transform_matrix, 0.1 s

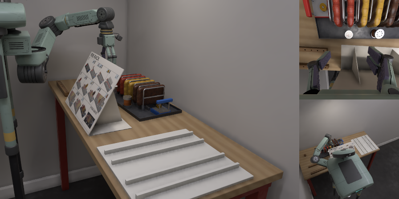R 594 28 198, 3 -2 -100, 11 -99 2, 95. Base. Camera 173 -1331 505, 42 84 -34, 90 -43 5
matrix: 0.993 0.112 0.030 0.594 0.113 -0.993 -0.019 0.028 0.028 0.022 -0.999 0.198; gripper: 0.095
base: 0.000 0.000 0.000

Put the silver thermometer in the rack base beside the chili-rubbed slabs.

matrix: 0.993 0.113 0.024 0.586 0.114 -0.993 -0.018 0.027 0.022 0.021 -1.000 0.215
